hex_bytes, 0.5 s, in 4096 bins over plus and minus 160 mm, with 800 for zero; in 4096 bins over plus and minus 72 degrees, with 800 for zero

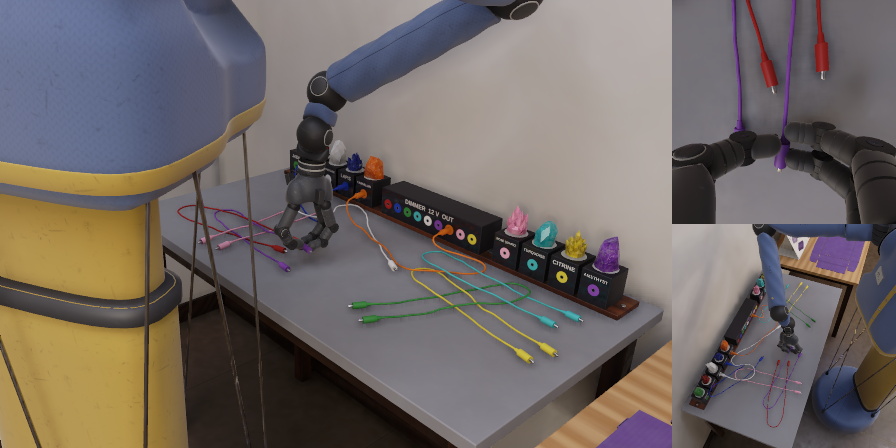R -56 689 1411, -8 100 -5, 82 9 57, 3, tips 0 -14 158, 15 9 160, -15 12 160. Base. Camera 723, 1 41 91, 100 -2 0

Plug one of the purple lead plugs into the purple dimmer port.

7A397855483288AC38FFF80084D7B88007BD7C58007BF7D2800800800
